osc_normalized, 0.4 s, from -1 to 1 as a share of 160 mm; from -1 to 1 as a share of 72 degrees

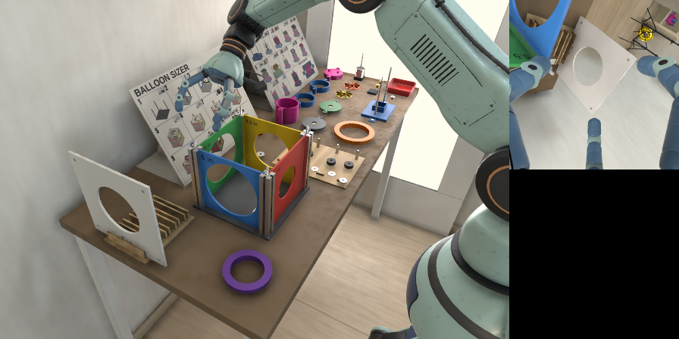R 574 -15 280, 0 74 -67, 2 67 74, 100, tips 0 -58 146, 50 29 146, -50 29 146. Base. Camera 101 562 690, 41 -68 -60, -86 -51 0

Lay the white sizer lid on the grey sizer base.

[0.248, 0.511, 0.007, 0.285, -0.009, 0.001, -0.42, 0.000, 0.000, 0.000, 0.000, 0.000, 0.000, 0.000, 0.000, 0.000, 0.000, 0.000, 0.000]
